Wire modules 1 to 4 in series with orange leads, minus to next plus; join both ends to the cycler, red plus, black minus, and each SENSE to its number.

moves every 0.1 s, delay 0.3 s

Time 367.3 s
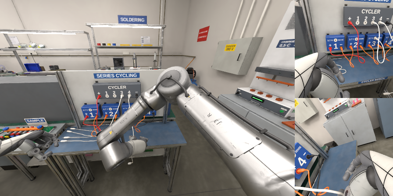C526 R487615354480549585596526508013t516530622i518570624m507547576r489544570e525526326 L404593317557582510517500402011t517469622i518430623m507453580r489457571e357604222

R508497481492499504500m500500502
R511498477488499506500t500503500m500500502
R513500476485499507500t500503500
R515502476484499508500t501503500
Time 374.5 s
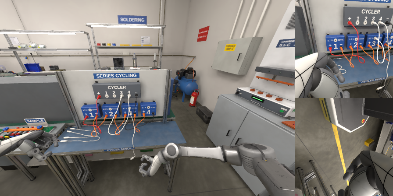C526 R491657341418532548476556421012t516531623i518571624m507547580r489544572e612600308 L404593317557582510517500402011t517469622i518430623m507453580r489457571e357604222

R495513506491506517500
R494513506491506517500
R493512507491506516500
R493512507491506515500
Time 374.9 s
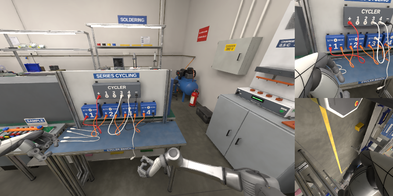C526 R489663345416519551458537417012t516531623i518571624m507547580r489544572e609621293 L404593317557582510517500402011t517469622i518430623m507453580r489457571e357604222

R493511507491507515500
R492510508491507516500
R491509509491506516500
R490509509491506515500
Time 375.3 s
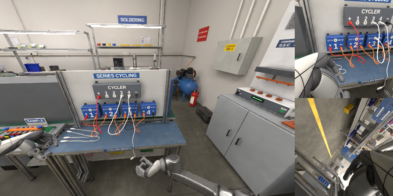C526 R486669348418507556445513418012t516531623i518571624m507547580r489544572e598635282 L404593318557582510517500402011t517469622i518430623m507453580r489457571e357604222

R490507509491506515500
R490505508491506514500
R494502504495504508500
R499500501498502503500
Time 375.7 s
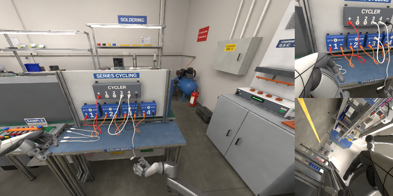C526 R483673353423497563438487423012t516531623i518571624m507547580r489544572e584643277 L404593318557582510517500402011t517469622i518430623m507453580r489457571e357604222

hold
hold
R500499500
hold
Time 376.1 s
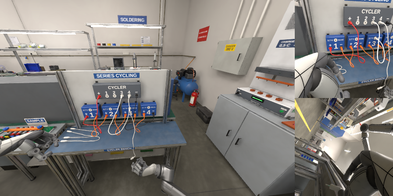C526 R480674355427492568436472428012t516531623i518571624m507547580r489544572e575646275 L404593318557582510517500402011t517469622i518430623m507453580r489457571e357604222

R496499503
R490499509
R487497511
R489496510
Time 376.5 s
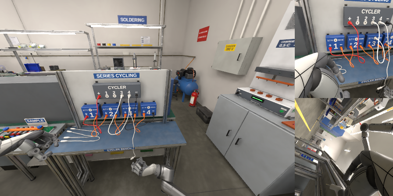C526 R479674356427492568436472429012t516531623i518571624m507547580r489544572e574646276 L404593318557582510517500402011t517469622i518430623m507453580r489457571e357604222

R495496506
R498497502
hold
hold
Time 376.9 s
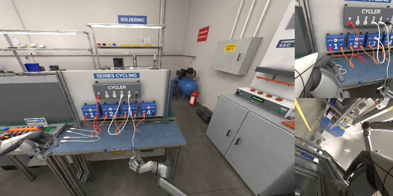C526 R475673360427492568436472428012t516531623i518571624m507547580r489544572e569645280 L404593318557582510517500402011t517469622i518430623m507453580r489457571e357604222

R501499499
hold
hold
R500499499
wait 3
R501498500t501504500i501497500
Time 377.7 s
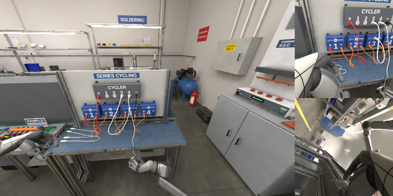C526 R475673361427492568436472429012t516531623i518571624m507547580r489544572e569645280 L404593318557582510517500402011t517469622i518430623m507453580r489457571e357604222

Rt501506500i501495500
Rt501506500
Rt501506500i500495500
Rt501506500i500495500
Rt501506500i500495500
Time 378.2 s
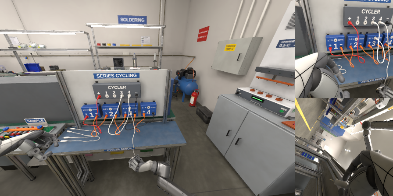C526 R475673361427492568436472429005t517536623i519567624m507547580r489544572e569645280 L404593318557582510517500402011t517469622i518430623m507453580r489457571e357604222

Rt501506497i501495497r500500499
Rt502517491i504483490m500500497r500500497
Rt503528485i506474482
Rt504530484i505471480m500500496r500500497
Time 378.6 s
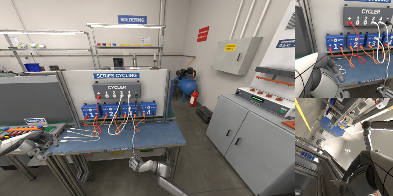C526 R475673361427492568436472429000t518540623i518565625m507547580r489544572e569645280 L404593318557582510517500402011t517469622i518430623m507453580r489457571e357604222

Rt503529485m500500497r500500497
Rt503528485m500500497r500500497
R501498499t503528485i506472481m500500497r500500497
R503496494502498497500t503528485m500500497r500501497
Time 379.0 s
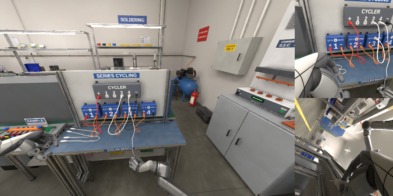C526 R475673361427492568436472429000t518542621i519563623m507547576r489544568e569645280 L404593318557582510517500402011t517469622i518430623m507453580r489457571e357604222

R504492488504497495500t503528485m500500497r500501497
R505488483505496492500t503528485m500500497r500501497
R506484480507494490500t503528486m500500497r500501497
R508481479508493488500t503528486m500501497
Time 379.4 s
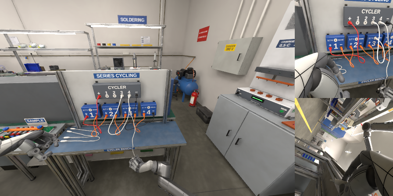C526 R475672359426493567436476427000t518542621i519563623m507547572r489544564e571645280 L404593318557582510517500402011t517469622i518430623m507453580r489457571e357604222

R510479479509492487500t503528486r500501499
R510478480510492487500t503528485r500501499
R510476482510492487500t503528485m500501499
R511475484509491486500t503528486
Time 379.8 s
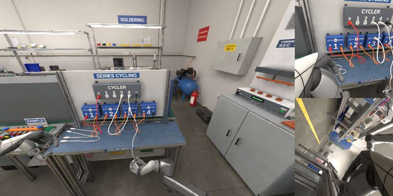C526 R477665350420499560440494420000t518542621i519563623m507548569r489545561e585642279 L404593318557582510517500402011t517469622i518430623m507453580r489457571e357604222

R511474486509491486500t503528486
R512472488509491487500t503528486
R512471489509491486500t503528486
R512471492509492486500t503528486
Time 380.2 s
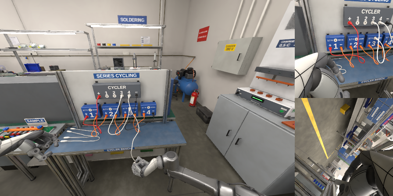C526 R481656342415509551451518415000t518542621i519563623m507549567r489546560e601631286 L404593318557582510517500402011t517469622i518430623m507453580r489457571e357604222

R512471494509492486500t503528486
R512470496509491486500t503528486
R512470498509491486500t503528486
R512470500509491486500t503528486
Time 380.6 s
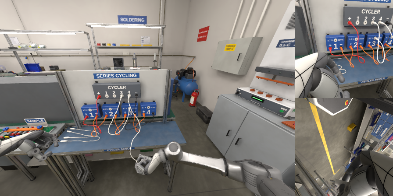C526 R487643337412522543469541414000t518542621i519563623m507549567r489546560e614605303 L404593317557582510517500402011t517469622i518430623m507453580r489457571e357604222

R512470502509491485500t503528486
R511470505509492485500t503528486
R511470507509492486500t503528486
R511470509510492486500t503528486e490452515
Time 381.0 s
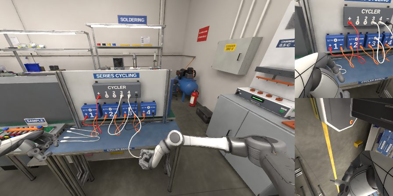C526 R492631336413535536490557419000t518542621i519563623m507549567r489546560e616581313 L404593317557582510517500402011t517469622i518430623m507453580r489457571e357604222

R510470511510492485500t503528486
R510471513509492485500t503528486
R509473515509492485500t503528485
R508475517509493485500t503528485
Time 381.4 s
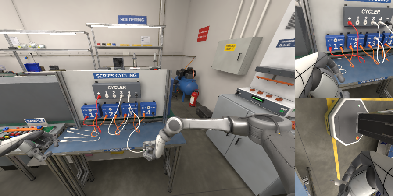C526 R496620339417546532509567427000t518542621i519563623m507549567r489546560e614566318 L404594317557582510517500402011t517469622i518430623m507453580r489457571e357604221

R508476520509493485500t503528486
R507477521509492486500t503528486
R506479522510492486500t503528486
R505481524510493485500t503528486
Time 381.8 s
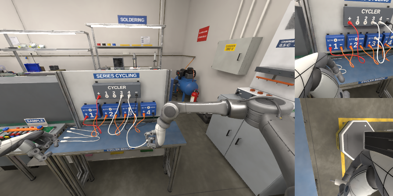C526 R500610346425559531532572439000t518542621i519563623m507549567r489546560e608549322 L404594317557582510517500402011t517469622i518430623m507453580r489457571e357604221

R505483526509493485500t503528486
R503485527509493486500t503528485i507472480
R503487529510493486500t503528485
R502489529510493485500t503528486
